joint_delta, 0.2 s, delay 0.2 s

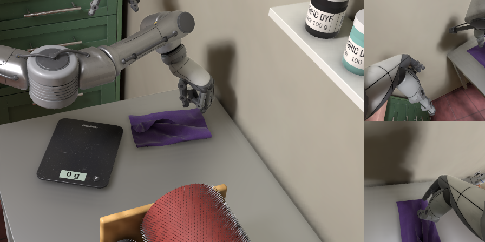R joints 69 58 -59 65 -131 81 -106, 774 -428 65, 1 -1 -100, 62 -79 1, 17, tips 15 27 134, 16 74 136, 7 47 80, -11 44 71. L joints 102 22 -73 72 -113 82 -108, 665 -133 205, 0 0 -100, -100 0 0, 104, tips 9 10 133, 25 -112 135, 6 -113 135, -11 -113 131. Torso joints 680. Camera 122 -1441 1047, 39 65 -65, 89 -45 9

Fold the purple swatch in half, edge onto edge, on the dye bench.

R454534512562498454471495t500502500i500498500m500500501r500500501 L500501500500500500499500 T499
